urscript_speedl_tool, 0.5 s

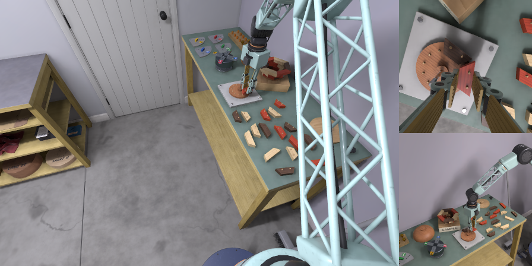R 282 708 901, 0 100 0, 52 -1 -85, 29. Base. Camera 795, 0 78 62, 100 0 0

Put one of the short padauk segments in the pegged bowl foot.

speedl(in_tool([0.001, -0.005, 0.027, 0.02, 0.01, -0.02]), a=5)
rq_move(226)
set_base([0.000, 0.000, 0.000])
